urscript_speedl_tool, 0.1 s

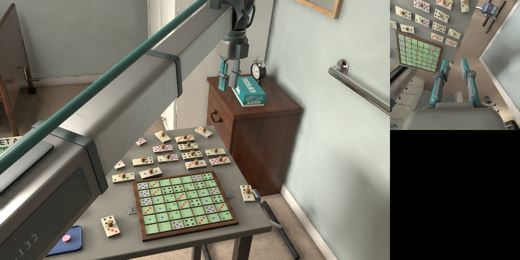R 113 421 904, 0 100 0, 79 0 62, 27. Base. Camera 1485, 2 54 84, 100 -4 0

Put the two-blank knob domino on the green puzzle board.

speedl(in_tool([0.017, -0.005, 0.197, -0.01, 0.00, 0.42]), a=5)
rq_move(185)
set_base([0.000, 0.000, 0.00])
